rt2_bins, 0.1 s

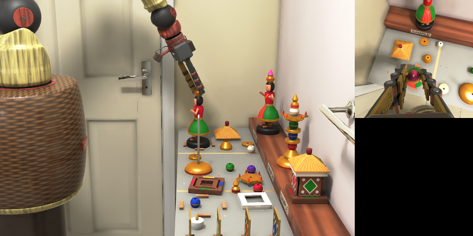R 543 300 213, 42 14 -90, 30 -95 0, 29. Camera 517 -1379 591, -3 96 -28, 100 3 -1

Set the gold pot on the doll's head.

0 128 128 128 128 128 128 184
